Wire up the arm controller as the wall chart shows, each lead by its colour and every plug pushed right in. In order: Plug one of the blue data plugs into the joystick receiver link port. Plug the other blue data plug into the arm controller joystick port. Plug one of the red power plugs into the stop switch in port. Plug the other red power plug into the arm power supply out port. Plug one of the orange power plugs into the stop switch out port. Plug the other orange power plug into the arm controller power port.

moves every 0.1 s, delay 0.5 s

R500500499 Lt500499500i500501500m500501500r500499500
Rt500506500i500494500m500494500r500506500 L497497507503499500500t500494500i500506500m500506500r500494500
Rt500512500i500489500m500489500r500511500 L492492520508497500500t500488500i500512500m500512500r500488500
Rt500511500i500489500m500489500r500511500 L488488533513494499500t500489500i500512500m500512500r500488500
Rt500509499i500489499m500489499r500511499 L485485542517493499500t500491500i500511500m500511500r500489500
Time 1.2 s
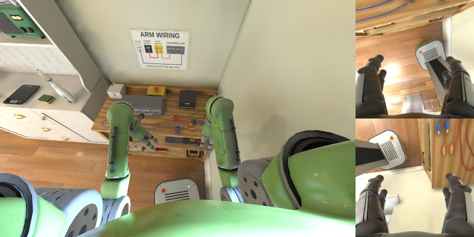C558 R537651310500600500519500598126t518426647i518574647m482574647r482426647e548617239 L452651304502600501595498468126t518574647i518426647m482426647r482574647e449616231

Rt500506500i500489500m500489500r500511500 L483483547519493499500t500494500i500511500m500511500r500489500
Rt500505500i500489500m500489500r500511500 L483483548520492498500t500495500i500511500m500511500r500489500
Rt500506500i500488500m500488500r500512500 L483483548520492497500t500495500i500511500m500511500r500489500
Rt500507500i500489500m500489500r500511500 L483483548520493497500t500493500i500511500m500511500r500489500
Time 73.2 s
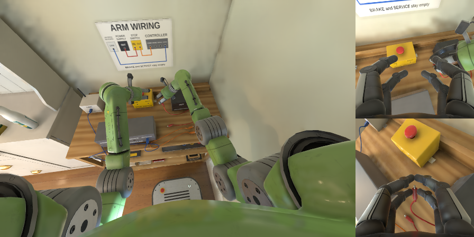C558 R470654379440579515559531575000t518493646i518506646m482512647r482488647e531605296 L449627363509569572599500487072t518544647i518456647m482477647r482523647e448619249

R499490477484516520500 L500500499
R501493471483515521500
R502494471483513520500 L501500499
R502497477486510516500 L503507508
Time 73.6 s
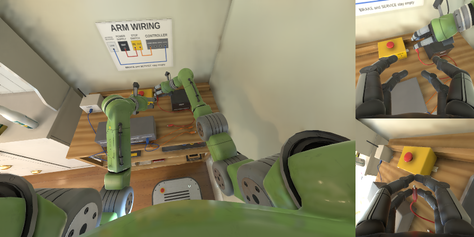C558 R465647386427565521566560545000t518493646i518506646m482512647r482488647e532604298 L458626351514567573598500480072t518544647i518456647m482477647r482523647e449621238

R501499484490506512500 L504514517
R500500492495503506500 L503513516
R500500498498500502500 L502507510
L501502503
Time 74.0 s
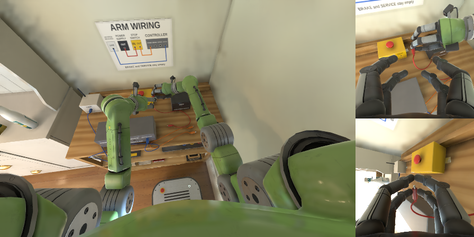C558 R464641378417548527553584512000t518493646i518506646m482512647r482488647e536607286 L458626351515567573598500480072t518544647i518456647m482477647r482523647e449622238

hold
hold
hold
hold
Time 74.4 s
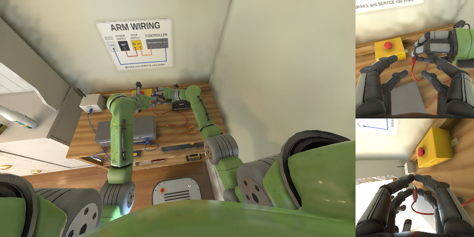C558 R464640372412538530537592493000t518493646i518506646m482512647r482488647e539610279 L459630356515567572598500480072t518544647i518456647m482477647r482523647e449623242

hold
L500500500
R500499499
L500500499
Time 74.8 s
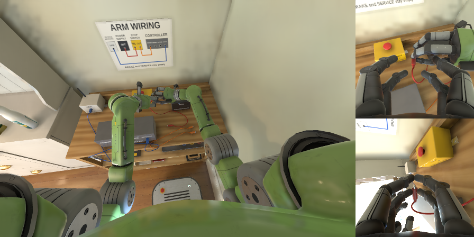C558 R464640371412538529537593492000t518493646i518506646m482512647r482488647e539610279 L459631357515567573598500480072t518544647i518456647m482477647r482523647e449623242

hold
hold
L500499499
hold
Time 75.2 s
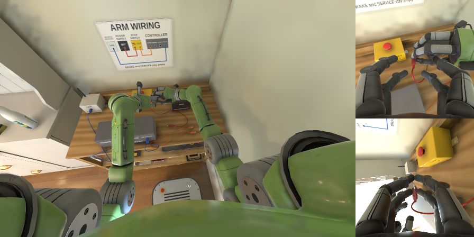C558 R464640371412538529537593493000t518493646i518506646m482512647r482488647e539610279 L459631357515567572598500480072t518544647i518456647m482477647r482523647e449623242

L499502501501501499500
L499508505502502499500
L499510509503502499500
L501509510502501500500
L502507508
L502506504
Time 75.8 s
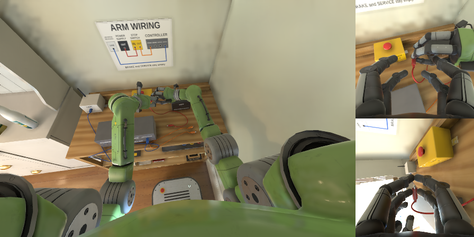C558 R464640371412538529537593493000t518493646i518506646m482512647r482488647e539610279 L459631357515567573598500480072t518544647i518456647m482477647r482523647e449623243

L501503501
hold
hold
hold
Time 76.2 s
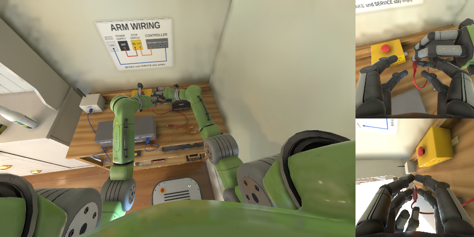C558 R464640371412538529537593493000t518493646i518506646m482512647r482488647e539610279 L459635362517565574598500478072t518544647i518456647m482477647r482523647e449625244

hold
hold
Lm500504501r500496501
hold
Lm500504501r500496501
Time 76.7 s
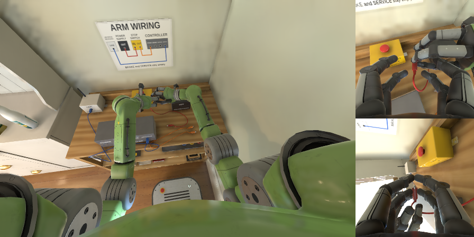C558 R464640371412538529537593493000t518493646i518506646m482512647r482488647e539610279 L459637362517565574598500478072t518544647i518456647m482477647r482523647e449625245

Lm500505501r500494501
Lm500506500r500494500
Lm500507499r500493499
Lm500508499r500492499
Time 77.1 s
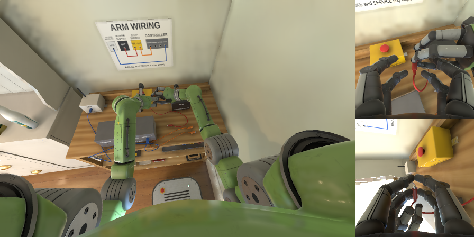C558 R464640371412538529537593493000t518493646i518506646m482512647r482488647e539610279 L459637362517565574598500478072t518544647i518456647m482479647r482521647e449625244

Lm500507499r500494499
Lr500496499
Lm500503499r500497499
Lm500505498r500495498
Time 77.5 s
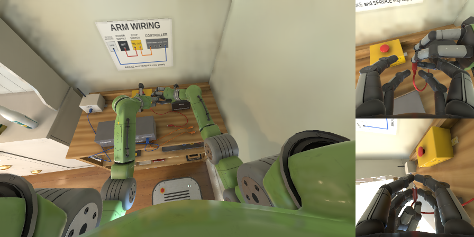C558 R464640371412538529537593493000t518493646i518506646m482512647r482488647e539610279 L459637362517565574598500478072t518544647i518456647m482484648r482515648e449625244

Lm500506497r500493497
Lm500507497
Lm500507497r500492497
Lm500508497r500491496
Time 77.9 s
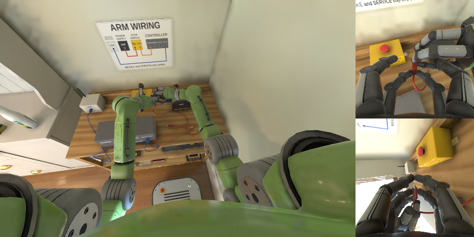C558 R464640371412538529537593493000t518493646i518506646m482512647r482488647e539610279 L459637362517565574598500478072t518544647i518456647m482490648r482510648e449625244

L500499498m500509496r500490496
hold
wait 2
Rt500500499i500499499m500495497r500506498
Rt500494500i500505500m500501498r500500499
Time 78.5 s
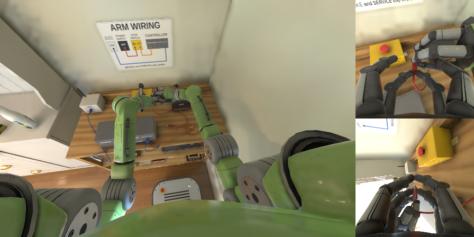C558 R464640371412538529537593493000t518493646i518506646m482512647r482488647e539610279 L459637362517565574598500478072t518544647i518456647m482491647r482509647e449625244

Rt500488501i500512501m500507499r500493500
Rt500487501i500514501m500509500r500491500
Ri500511501m500509501r500491500
Rm500505500r500495500
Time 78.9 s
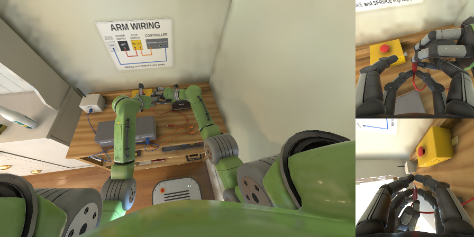C558 R464640371412538529537593493000t518493646i518506646m482512647r482488647e539610279 L459637362517565574598500478072t518544647i518456647m482491647r482509647e449625244

Rm500502500r500498500
hold
R505498498
R513494497e505505496 Le500499501
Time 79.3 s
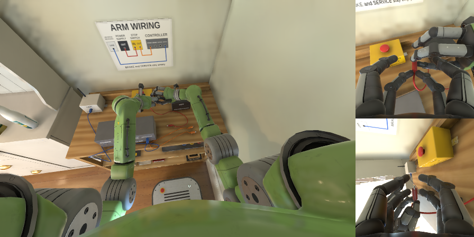C558 R464640371412538529537593493021t518481647i518517646m482518646r482482647e539610279 L459637362517565574598500478072t518544647i518456647m482491647r482509647e449625244

R525487499e508509495 L497500508500499500500e500498501
R538480502 L492503523499496500500
R535481503500500500500 L485507539499493500500
R519491502 L477513549499491500500
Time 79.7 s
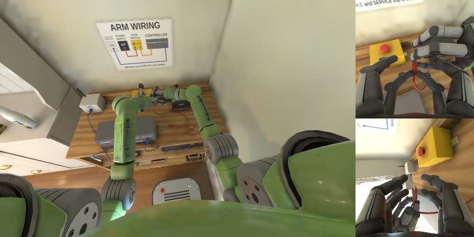C558 R464640371412538529537593493026t518479646i518521647m482521646r482478647e539610279 L459637362517565574598500478072t518544647i518456647m482491647r482509647e449625244

L467521544499490500500
L457529530500490500500
L452534510500489501500
L453536489500489501500
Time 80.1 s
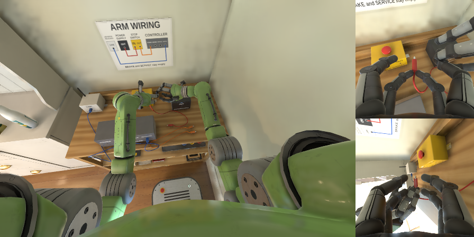C558 R474634372412537529537593493026t518479646i518521647m482521646r482477647e542611278 L457637367515565574598500480074t518546647i518456647m482491647r482509647e449623249

L463532468501489500500
L478526450501489500500
L490522455500491501500
L497522479500495501500
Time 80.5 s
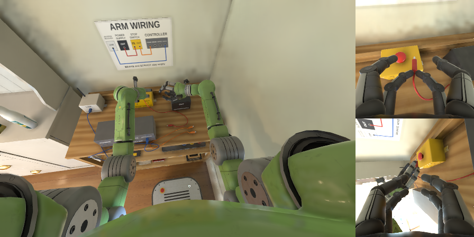C558 R479632372412538529537593492026t518479646i518521647m482521646r482478647e543610277 L444646384506567574600499493072t518544647i518456647m482491647r482509647e446622263

L499521498
L499514505500499500500
L499506503
hold
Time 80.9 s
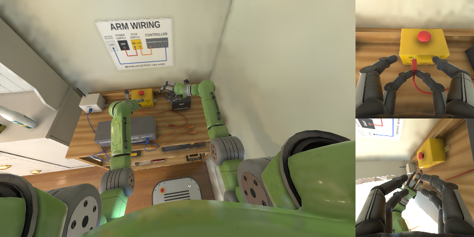C558 R479632372412538529537593493026t518479646i518521647m482521646r482478647e544610277 L428659374494567574600499509072t518544647i518456647m482491647r482509647e446627252

hold
L501498498
hold
hold
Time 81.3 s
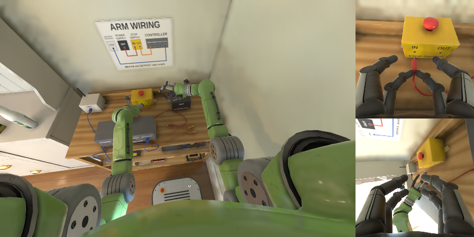C558 R479632372412538529537593492026t518479646i518521647m482521646r482478647e543610277 L426667370490567574599500514072t518544647i518456647m482491647r482509647e446630247

L500500500
L500500500
hold
hold
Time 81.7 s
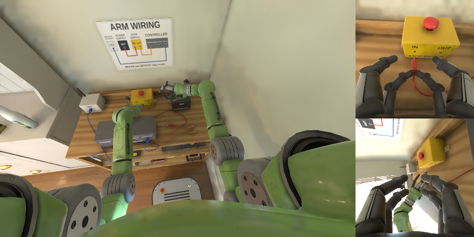C558 R479632372412538529537593493026t518479646i518521647m482521646r482478647e543610277 L426667370490567574599500514072t518544647i518456647m482491647r482509647e446630248

hold
hold
Lt500510500i500489499m500502500r500498499
Lt500508500r500497498
R500499499 Lt500513499i500489499m500504499r500495498
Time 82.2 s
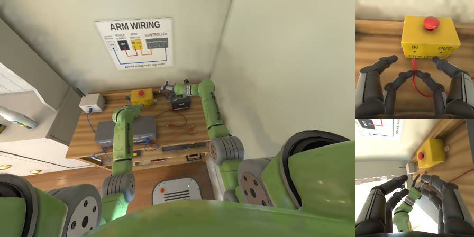C558 R479632372412538529537593493026t518479646i518521647m482521646r482478647e543610277 L426668370490567574599500514072t518544647i518456647m482491647r482509647e446630248

Lt500510499i500489499m500506498r500493498
Lt500509499i500490498m500507496r500492497
Lt500506499i500491498m500508496
Lt500505500i500493499r500491497
Lt500505500m500510496r500491497
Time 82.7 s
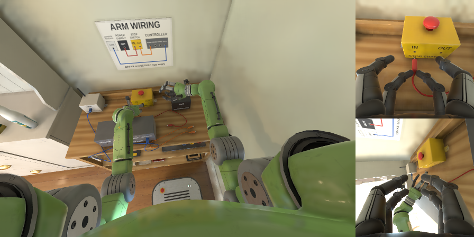C558 R479632372412538529537593493026t518479646i518521647m482521646r482478647e543610277 L426668370490567574599500514086t518551647i518449646m482490647r482510647e446630248

hold
hold
hold
hold
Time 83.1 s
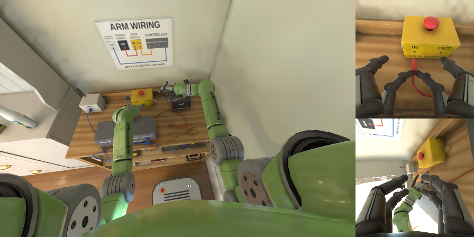C558 R479632372412538529537593493026t518479646i518521647m482521646r482478647e543610277 L426668370490567574599500514110t518563646i518436644m482490647r482509647e446630248

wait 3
L500501502502501501500
L499504505505502501500
L499505506506503501500
L499504506506502501500
L498503505504501501500
L499502504502501500500
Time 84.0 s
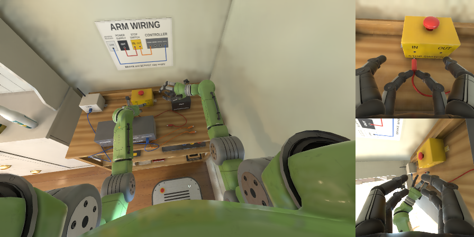C558 R479632372412538529537593493026t518479646i518521647m482521646r482478647e543610277 L426668370490567574599500514118t518567646i518433644m482490647r482509647e446630248

L500500503
L500500502
L499500502
L499499502
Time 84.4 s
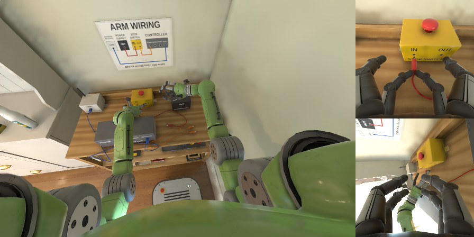C558 R479632372412538529537593493026t518479646i518521647m482521646r482478647e543610277 L426670373491561579599500511118t518567646i518433644m482490647r482509647e446632248

L500498502
L501498502
L501498503
L500499504
